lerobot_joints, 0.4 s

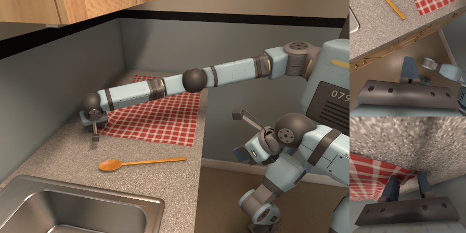R joints 75 31 -60 21 36 -83 -94, 788 -670 931, -4 -48 -88, 100 -10 0, 44. L joints 85 13 -87 101 81 -58 8, 516 -135 1048, 9 -57 -81, -99 -17 0, 0. Torso joints 286. Camera 915 103 1456, -48 -68 -56, -82 57 2
{"right_j1.pos": 75.4, "right_j2.pos": 30.7, "right_j3.pos": -59.8, "right_j4.pos": 20.7, "right_j5.pos": 36.1, "right_j6.pos": -83.0, "right_j7.pos": -94.0, "right_grip.pos": 47, "left_j1.pos": 85.2, "left_j2.pos": 13.2, "left_j3.pos": -86.6, "left_j4.pos": 100.9, "left_j5.pos": 81.2, "left_j6.pos": -57.9, "left_j7.pos": 8.2, "left_grip.pos": 0, "t1.pos": 286.0}

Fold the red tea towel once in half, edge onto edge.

{"right_j1.pos": 75.2, "right_j2.pos": 30.1, "right_j3.pos": -59.7, "right_j4.pos": 19.3, "right_j5.pos": 36.0, "right_j6.pos": -81.9, "right_j7.pos": -94.2, "right_grip.pos": 36, "left_j1.pos": 85.1, "left_j2.pos": 13.0, "left_j3.pos": -86.6, "left_j4.pos": 100.5, "left_j5.pos": 81.4, "left_j6.pos": -57.9, "left_j7.pos": 7.9, "left_grip.pos": 0, "t1.pos": 285.5}
